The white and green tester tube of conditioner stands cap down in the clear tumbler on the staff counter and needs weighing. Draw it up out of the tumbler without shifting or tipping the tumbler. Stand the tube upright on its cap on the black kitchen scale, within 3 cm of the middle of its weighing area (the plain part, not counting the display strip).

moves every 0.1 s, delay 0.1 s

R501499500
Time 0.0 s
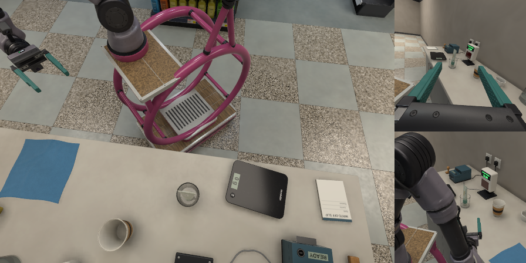C567 R394616339575507435436488424080e375522405

R503501491502501501500
R506504477506503502500
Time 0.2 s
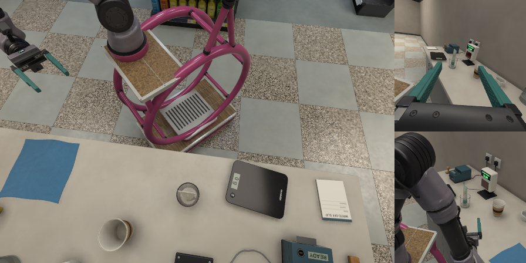C567 R393616339575507435435488425080e375522405

R516506466511505503500
R528507461513507504500
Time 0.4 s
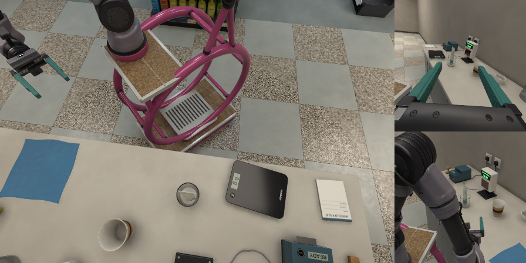C567 R396617331573514433433493426080e380520401

R538507462514508505500
R543507465515509506500
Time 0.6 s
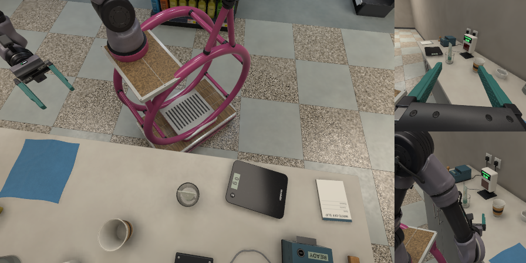C567 R401619324570521431430497428080e384519400

R546506469516510507500
R548506471515510507500
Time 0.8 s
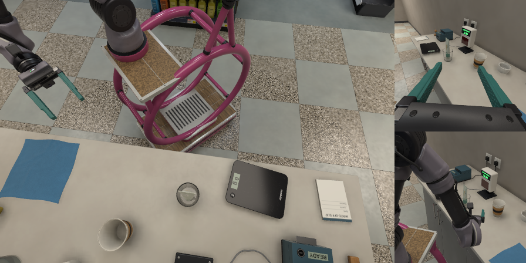C567 R410620317564531430426502433080e394516399

R548506473515511507500
R547506475514512507500
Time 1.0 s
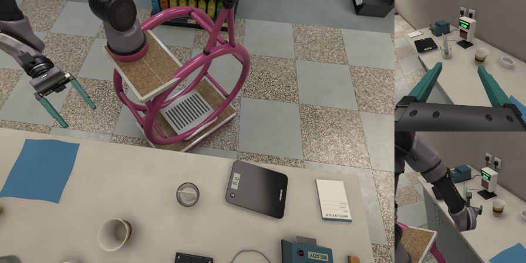C567 R420622310558542430421506439080e404513400

R547505477514513507500
R546505479514514507500
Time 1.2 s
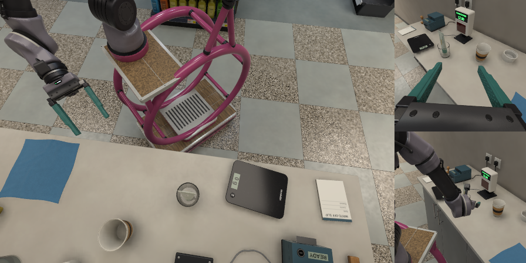C567 R429623304550551430416508446080e411512403

R545505481513514507500
R543505482512514507500
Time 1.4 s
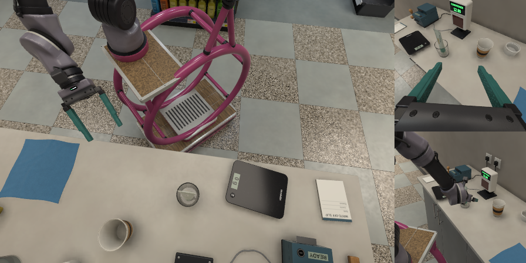C567 R439624299540561431411509456080e417511405

R541505483512514507500
R539504484512514506500
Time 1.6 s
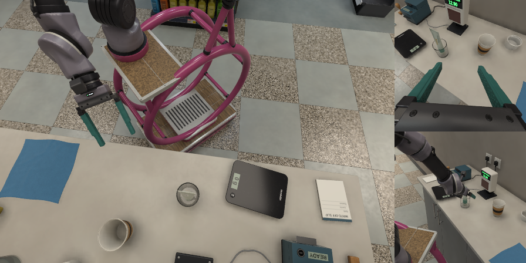C567 R450626294528570434405508469080e421511402

R537504485511514505500
R536505486511515506500
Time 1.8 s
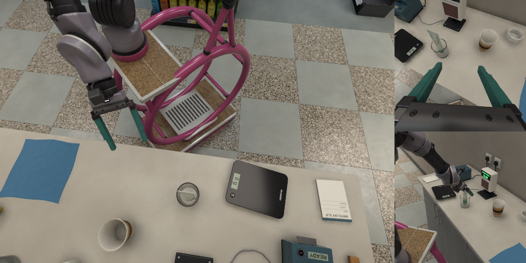C567 R456627292521575437403508477080e423511400

R537505487511515506500
R536504487511516505500
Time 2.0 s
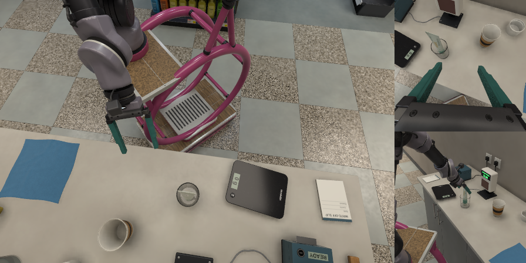C567 R466628288509582443401505491080e428514391

R537505487510515505500
R540506486507513504500
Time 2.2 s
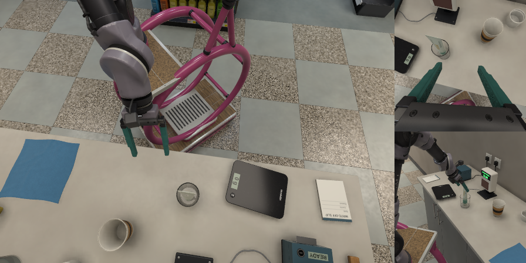C567 R473629284500586450400502503080e433517384

R543507483504511502500
R545509481502509501500
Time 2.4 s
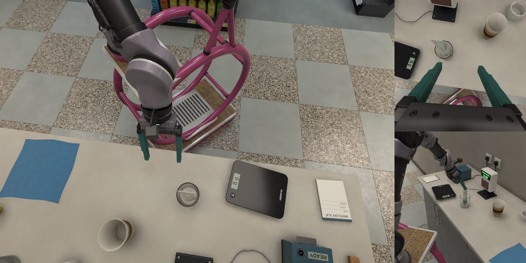C567 R480631282496588452400501510080e435519380

R540511481501507501500
R530514484500505500500
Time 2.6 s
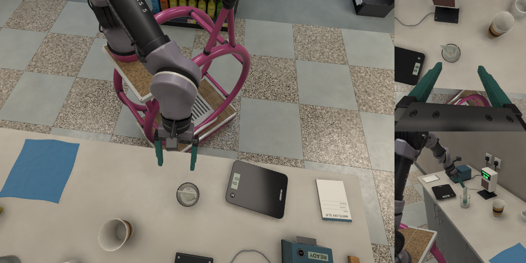C567 R489633277492589454401500516080e442524373

R518511489499503500500
R507505495
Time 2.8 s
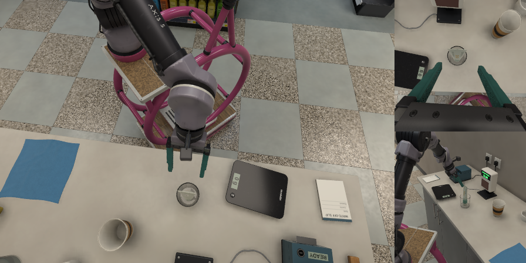C567 R495637273490589455402500520080e448530366

hold
hold
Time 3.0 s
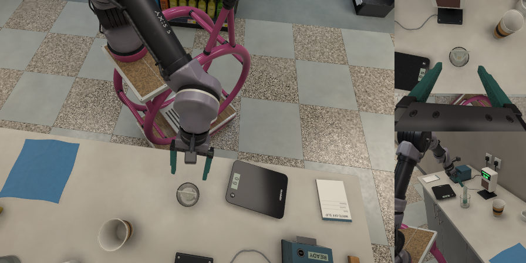C567 R496637273490588454402499520080e449530366

hold
hold
hold
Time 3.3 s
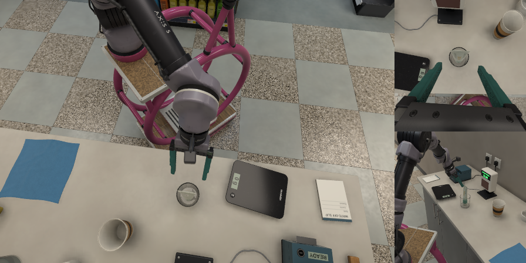C567 R496637273490588454402500520080e449530366

R500498502
hold
hold
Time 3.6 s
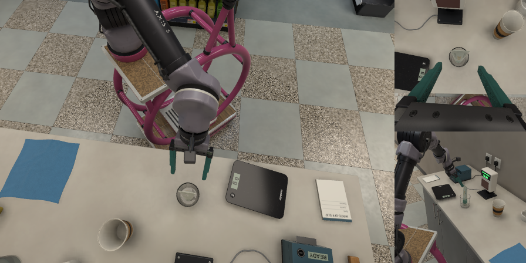C567 R496637273490588454402500520080e449530366

hold
R499508495500499500500
R498518489500498500500e505509489
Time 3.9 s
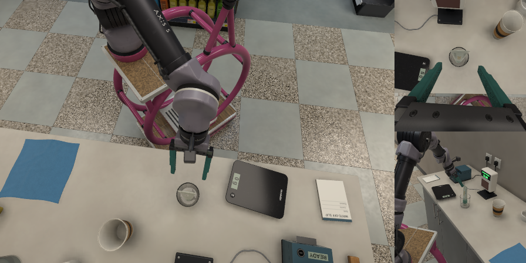C567 R496638272491588454402500519080e449531365

R498527483500497500500
R500531481500496500480
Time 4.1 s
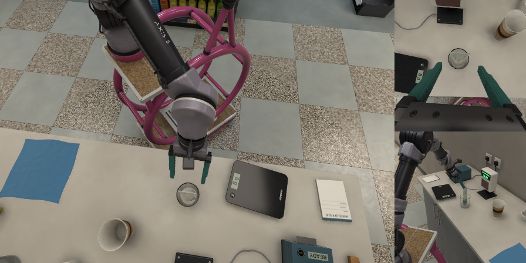C567 R495643269492588454401499517080e450534361

R498533481500497500500
R498530484
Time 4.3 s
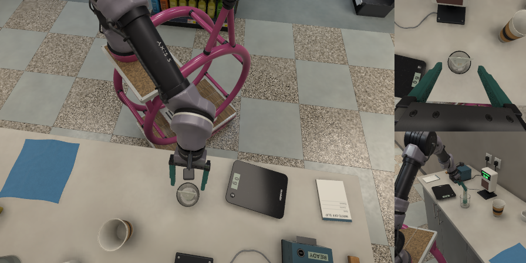C567 R495649265492589454401499515080e450536359

R499522488499499499500
R499515492
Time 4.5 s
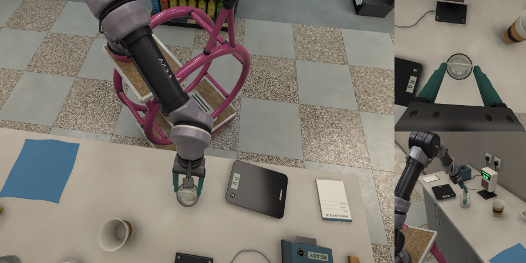C567 R494655262493589454401499514060e451540354

R499507496
hold
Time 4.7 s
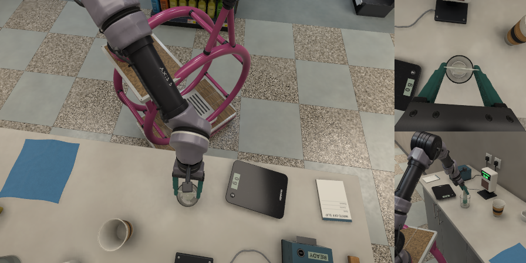C567 R494658260494588454401500514060e452543352

hold
hold
R500499501
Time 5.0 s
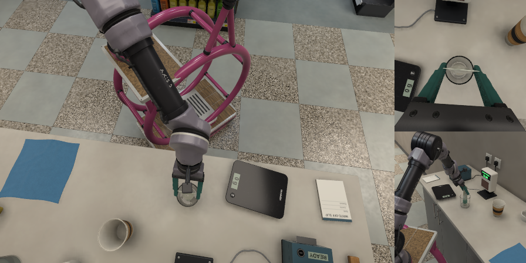C567 R494659260494588454401500514060e452543351

R500499501500500500497
hold
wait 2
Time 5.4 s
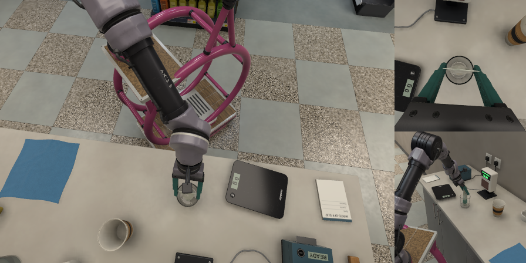C567 R494659260494588454401500514057e452543351

R500499501500500500497
hold
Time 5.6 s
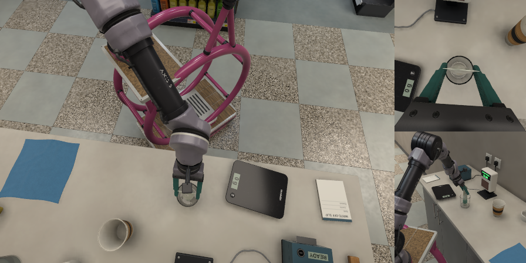C567 R494659260494588454401500514054e452543351

R500499501500500500497
hold
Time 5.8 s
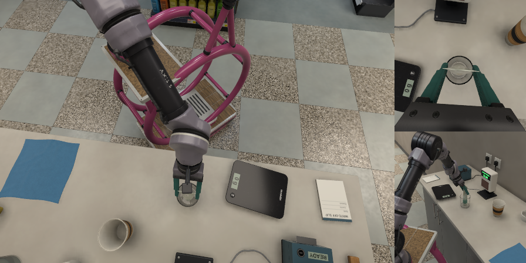C567 R494659260494588454401500514051e452543351

R500498501500500500497
hold
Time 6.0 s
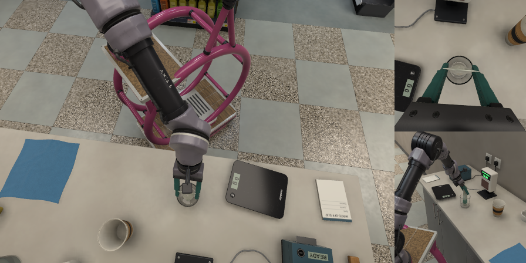C567 R494659260494588454401500514051e452543351

R500497501500500500497
R500487501500500500497
R500474501499500500497
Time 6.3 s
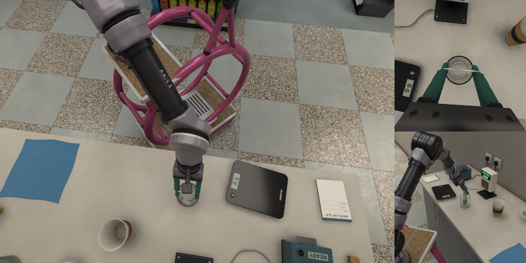C567 R494658260494589454401500514051e452543351

R500459501499500500497
R501451502500500500497
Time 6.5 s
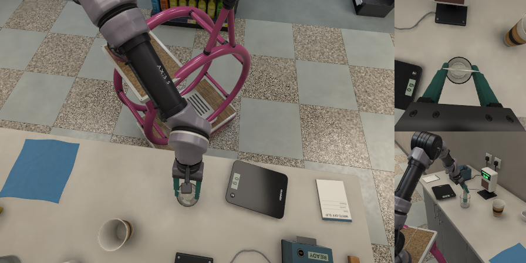C567 R494654260494588454401500514051e450541353

R500451501500500500497
R501459502
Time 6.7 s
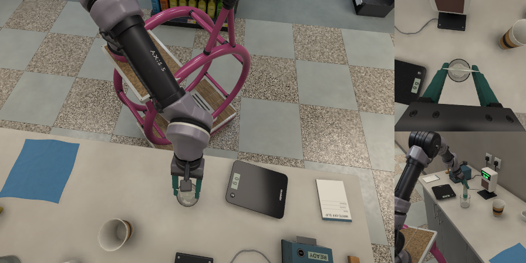C567 R494641260494588454401500514051e446536357

R500475501500500500497
R500490501500500500497
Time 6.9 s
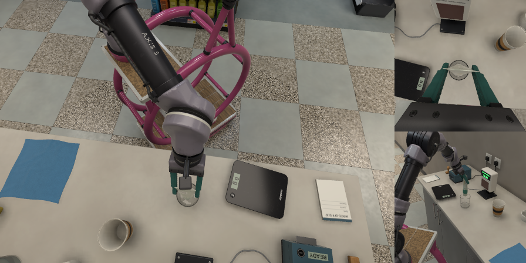C567 R494633260494588453401500514051e445534359

R500499501500500500497
R500500501500500500497
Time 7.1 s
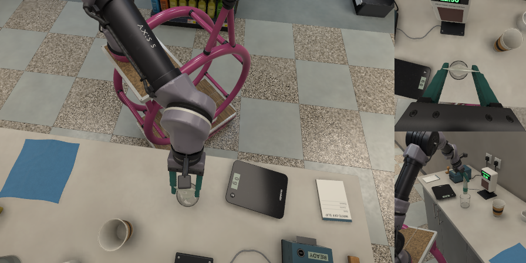C567 R494633260494588454401500514051e445534359

R500499501500500500497
R500498501500500500497
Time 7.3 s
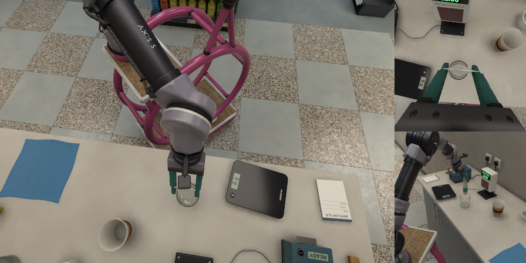C567 R494633260494588454401500514051e445534359

R508498502500499500497
R521498504500496500497
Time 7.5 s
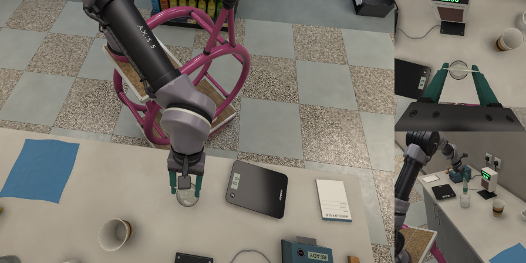C567 R495633260494588454401500513051e445534359

R536498505500493500497
R545497505499492500497
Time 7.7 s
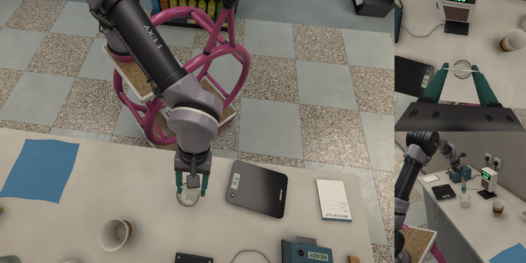C567 R500633260496589454400500510051e446535358

R551497506499491500497
R553499507500490500497
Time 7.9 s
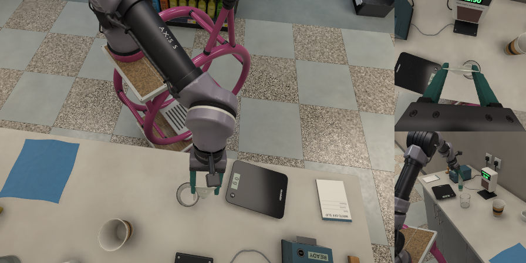C567 R510632261498588453400500504051e450537357

R552500507500490500497
R552502507500490500497e519520489
